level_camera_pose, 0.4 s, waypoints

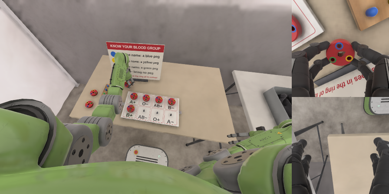R 558 656 85, 0 100 0, -99 0 16, 126, tips 18 -74 147, 18 74 147, -18 74 147, -18 -74 147. L -152 716 542, 0 100 0, -76 0 65, 39, tips 19 28 145, 18 -28 146, -18 -27 146, -18 27 146. Base. Camera 766, 0 87 50, 100 0 0
R639664271500600500401500516126t500500500i500500500m500500500r500500500 L462679386500600500424500565039t500500500i500500500m500500500r500500500 B500500500

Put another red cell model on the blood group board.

L474669366500600500473500596025t499473489i500538482m500538482r500462482
